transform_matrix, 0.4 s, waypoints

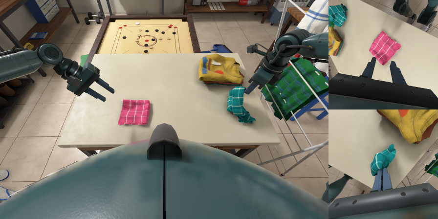R 501 -331 912, 8 8 -99, 73 -68 1, 2. L 485 223 907, -1 -58 -82, -36 76 -53, 40. Base. Head 0 55. Camera 101 0 1353, 57 0 -82, 0 -100 0
right matrix: 0.675 0.733 0.083 0.501 0.729 -0.680 0.077 -0.331 0.112 0.009 -0.994 0.912; gripper: 0.002
left matrix: -0.932 -0.361 -0.005 0.485 -0.293 0.764 -0.575 0.223 0.212 -0.535 -0.818 0.907; gripper: 0.040
base: 0.000 0.000 0.000
head: 0.001 0.961

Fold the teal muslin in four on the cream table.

right matrix: 0.506 0.851 0.140 0.496 0.852 -0.519 0.072 -0.307 0.134 0.083 -0.987 0.968; gripper: 0.003
left matrix: -0.809 -0.587 -0.013 0.479 -0.434 0.612 -0.661 0.200 0.396 -0.529 -0.751 0.921
